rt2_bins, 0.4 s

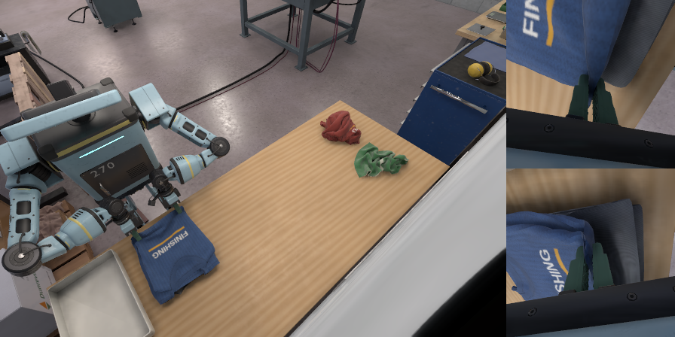R 296 -97 96, 35 0 -94, -94 0 -35, 7. L 294 115 94, 34 1 -94, -94 -1 -34, 7. Base. Camera 1004 50 1207, -48 36 -80, 63 78 -3

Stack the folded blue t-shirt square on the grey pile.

0 118 127 109 128 114 129 245 118 127 110 128 114 128 243 128 128 128
